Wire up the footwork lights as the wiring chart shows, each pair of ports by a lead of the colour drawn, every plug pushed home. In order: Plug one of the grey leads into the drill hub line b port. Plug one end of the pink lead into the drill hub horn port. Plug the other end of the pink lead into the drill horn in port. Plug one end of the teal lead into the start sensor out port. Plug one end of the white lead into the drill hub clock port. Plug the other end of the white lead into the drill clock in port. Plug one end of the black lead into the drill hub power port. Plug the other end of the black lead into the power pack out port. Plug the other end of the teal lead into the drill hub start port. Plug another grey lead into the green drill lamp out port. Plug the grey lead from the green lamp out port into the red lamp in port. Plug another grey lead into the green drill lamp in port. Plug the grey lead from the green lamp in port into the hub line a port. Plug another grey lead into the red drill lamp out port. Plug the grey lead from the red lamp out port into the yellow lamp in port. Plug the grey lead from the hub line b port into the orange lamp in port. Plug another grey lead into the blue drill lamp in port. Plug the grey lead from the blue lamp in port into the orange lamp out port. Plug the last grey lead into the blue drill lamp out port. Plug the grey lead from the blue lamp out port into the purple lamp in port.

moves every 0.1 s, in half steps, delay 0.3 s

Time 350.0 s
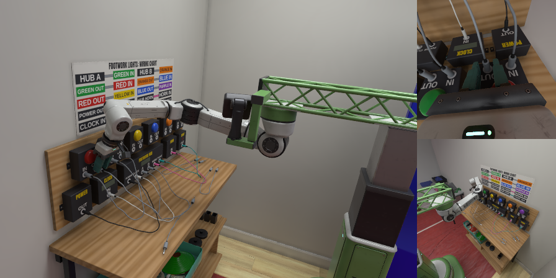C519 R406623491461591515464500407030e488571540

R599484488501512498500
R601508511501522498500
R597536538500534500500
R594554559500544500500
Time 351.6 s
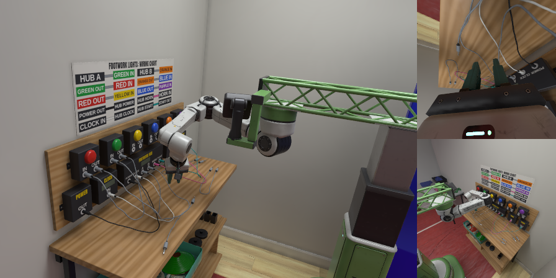C519 R477649524488591540404500473030e509573576

R554548548500532500500
R536532531501522498500
R517516515
R506504505500504500500
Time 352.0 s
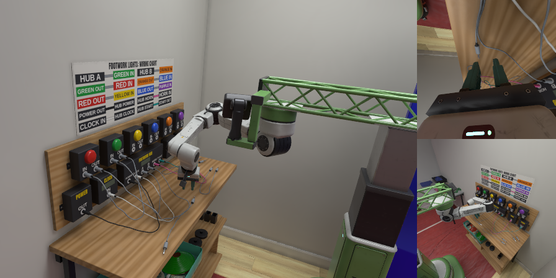C519 R493664538502591542400499505030e519582586

hold
hold
hold
R500512500
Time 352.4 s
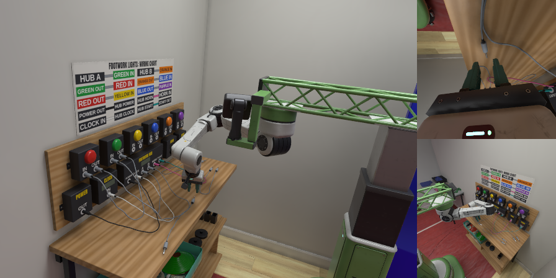C519 R498668543506591542401500515030e523585589

R500528500
R500548500
R500558500
R501556498
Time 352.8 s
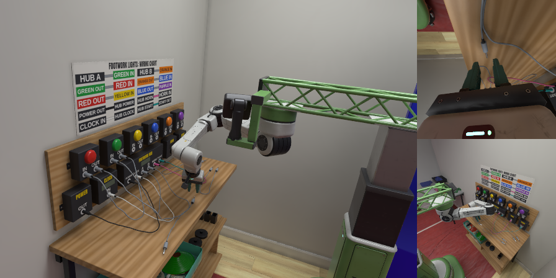C519 R498668543506591542401500516030e523586589

R501544498500500500470
R501530498
R500516500
R500506500
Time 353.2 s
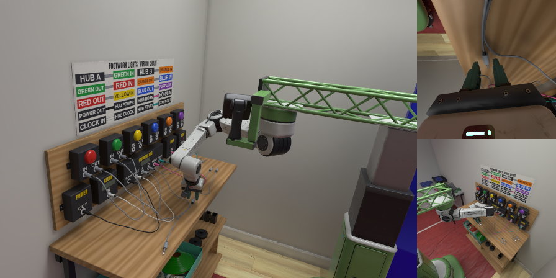C519 R498680543507591542401500516030e522593588

hold
hold
hold
hold
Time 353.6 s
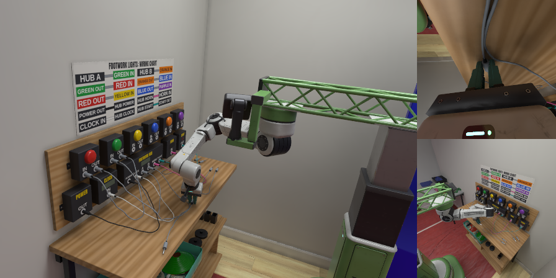C519 R498684543507591542401500516015e521595588

hold
R500486500e506498505
R500470500
R496444498500496500500
R489424499500490500500
R477406498500476500500
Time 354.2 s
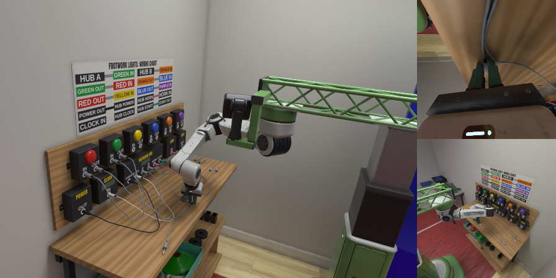C519 R498684543506591542401500516014e522595588

R461400497500460500500
R444396493500442500500
R432394489500430500500e517414497
R426394487500426500500e525422499
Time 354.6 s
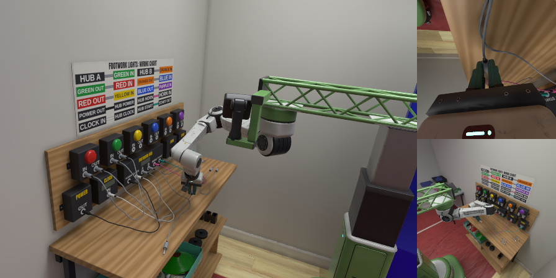C519 R495669542503591542400500507014e522584589

R426394487500424500500e533428500
R428392488500424500500e542436505
R428394488500424500500e541452507
R426402488500428500500
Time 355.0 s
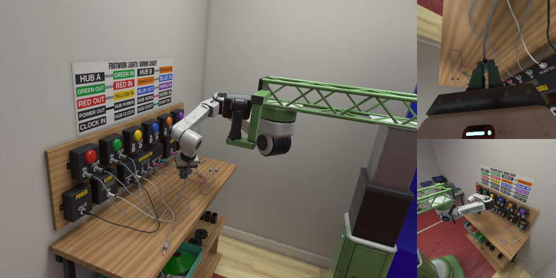C519 R484649540486591540405500467014e525566588

R424416492501434503500
R416448504499450502500
R410480516500468500500
R407510526500484500500
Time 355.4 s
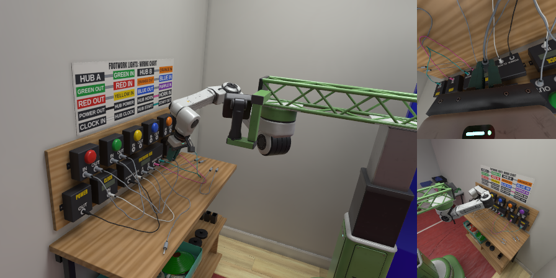C519 R467625537467591525441500419014e533556589

R415528530
R431532529
R448526521
R467514513
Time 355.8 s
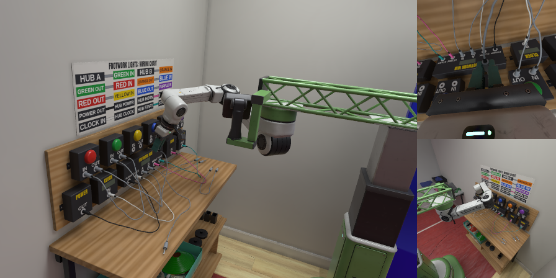C519 R451618539461591515463500407014e530559589

R483506507
R494502504
hold
hold
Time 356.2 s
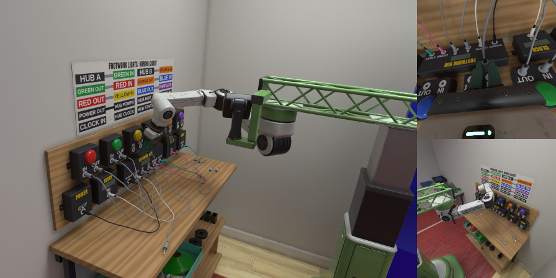C519 R437624544461591515464500407014e525564587

hold
R497500501
R495500502
R490498502502500501500
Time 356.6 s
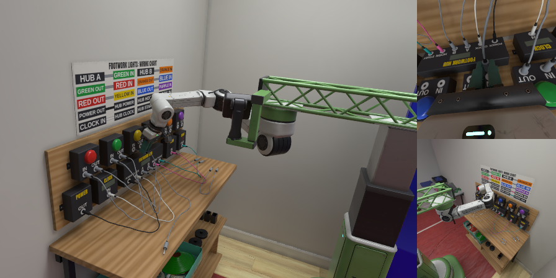C519 R436624545461591515464500407014e524564587

R489498504
R488498506
R488500506
R484500506
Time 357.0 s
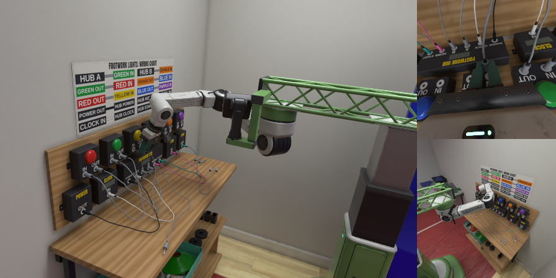C519 R435624545461591515464500407014e523565586

R481500507
R481500507
R478500509
R476500508
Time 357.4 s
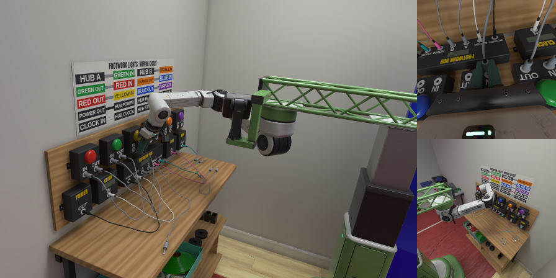C519 R432624547461591516464500407014e522565585

R475498510
R472498511
R476498508
hold
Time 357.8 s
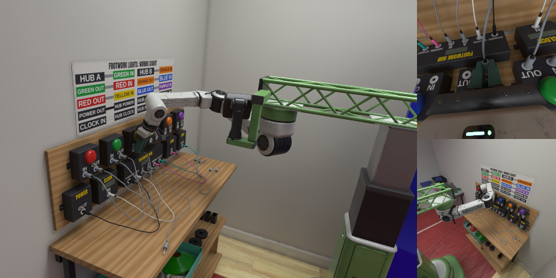C519 R429624548462591515464501407014e520566584

hold
R492500503501500507516
R497500501
hold
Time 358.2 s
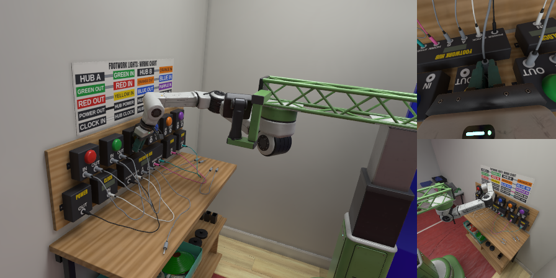C519 R427624549463592515464501407014e519567583

hold
hold
hold
hold
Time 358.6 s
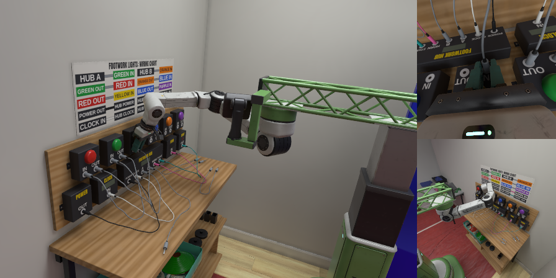C519 R426624549461591516464500407025e519566583

hold
R506490496
R514480494
R533468487
R549460481
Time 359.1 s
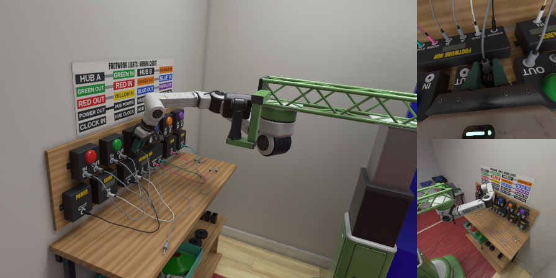C519 R426624549460590516464500407030e519566584

R572458470
R586462464498506499500
R586478459498524499500e518474500
R574496453499546497500e486494489
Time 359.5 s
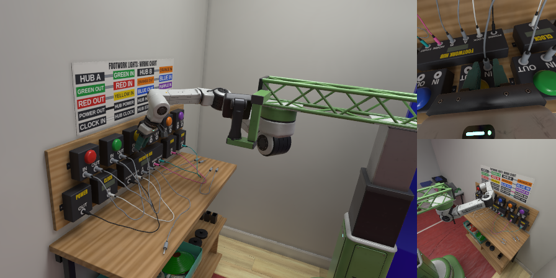C519 R433619546460590516464500407030e523562585

R557518447501570498500e449498464
R542532445501590498500
R536540444500600500500
R534542443500602500500
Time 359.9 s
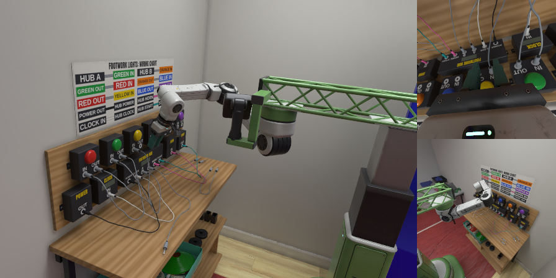C519 R448614539462590520453500412030e527557586

R534542443500604500500
R536542440500604500500
R537542438500604500500e445524438
R535542437500604500500e458522449
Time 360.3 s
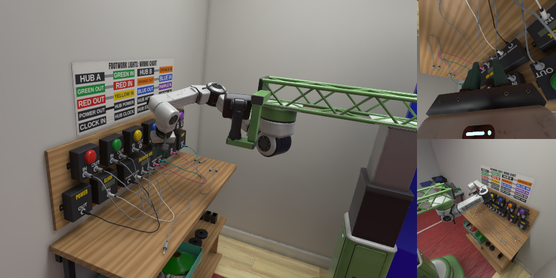C519 R457620528481590538410499457030e511557572

R533542436500604500500e466534464
R533542432498602499500e473548478
R532542429500602500500e482550491
R531542431500604500500e489546499
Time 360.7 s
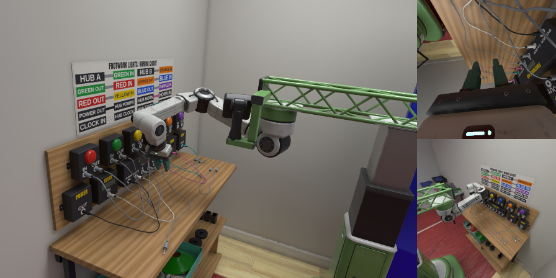C519 R465630514516590539408500539030e499562559

R529542430500604500500
R526542428499604502503
R523542429499602502500
R521542430499602502500
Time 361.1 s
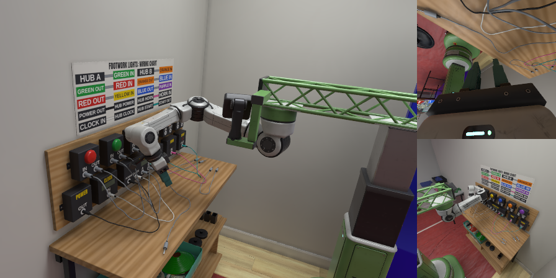C519 R471638501537590522450500587030e495572556

R515546432498604499500
R511548432497604501500
R504552437499604502500
R498554439499602502500
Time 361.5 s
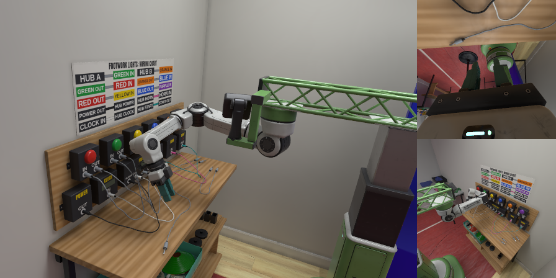C519 R477648485540591488530499595033e496579561

R496554445499598502500
R495548451499590502500
R495534464499568502500e483456465
R498522477499546502500e484458464
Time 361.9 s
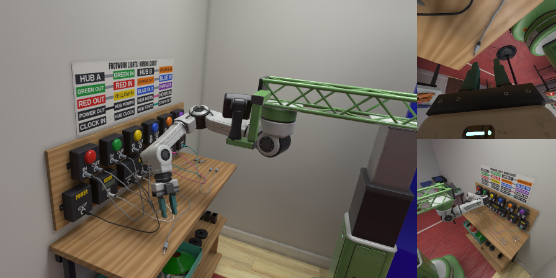C519 R478659471521591464587499549033e498582564

R499510488499524502500e492476480
Re497492492
hold
hold
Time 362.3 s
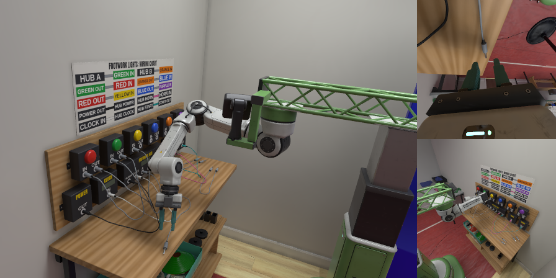C519 R477667463501591458600500500033e495575558

hold
R500512500
R500528500
R500548500
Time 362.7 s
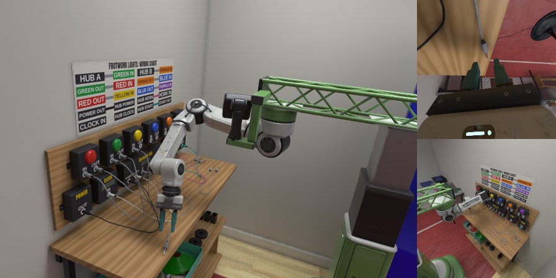C519 R477668463499591458600500497033e495574557

R500560500500498500500
R499558497
R501546498500500500467
R500528500
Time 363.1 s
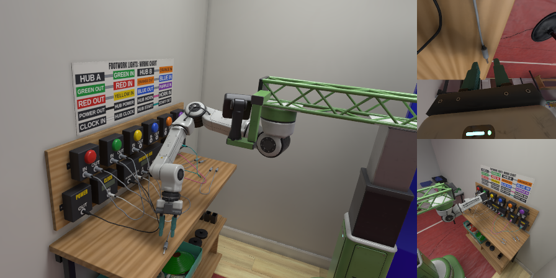C519 R477675463499591458600500497033e494578556

R499516502
R500506500
hold
hold
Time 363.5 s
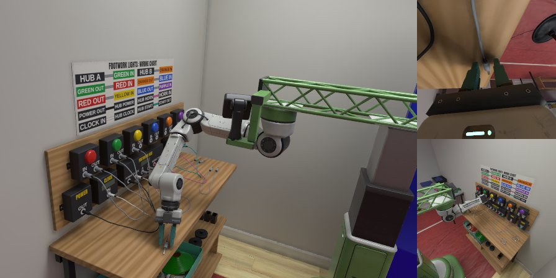C519 R477684462499591458600500497033e492585555

hold
hold
hold
hold
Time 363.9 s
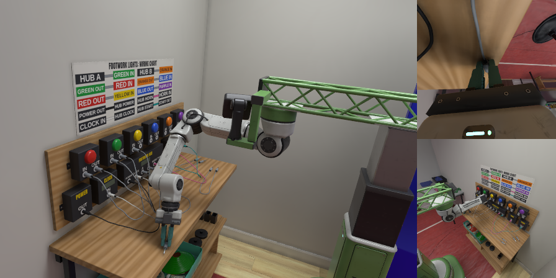C519 R477684462499591458600500497015e492585554

R500484500
R500464500
R502438501500498500500
R502418505500496500500
R507408523500488500500
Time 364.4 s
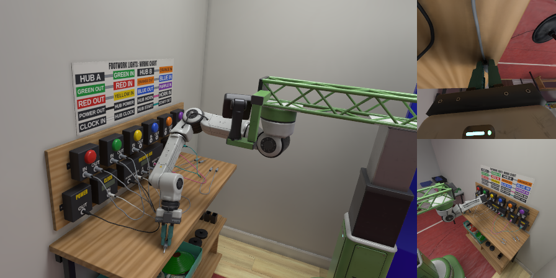C519 R477682462499591458600500497014e492585554

R511408545500478500500
R518416573500466500500
R523422595501454498500
R526426608499448497500
